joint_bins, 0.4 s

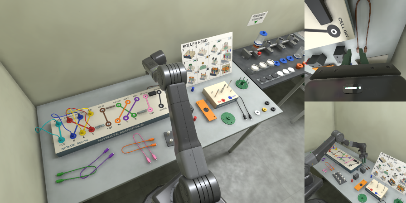R joints 21 68 47 -19 67 -81, 659 -368 82, -12 -27 -96, 92 -39 -1, 24. Torso joints 485. Base. Camera 58 265 1009, 45 -40 -80, -61 -79 5

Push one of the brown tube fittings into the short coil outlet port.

134 137 120 113 128 131 56 128 128 128 128
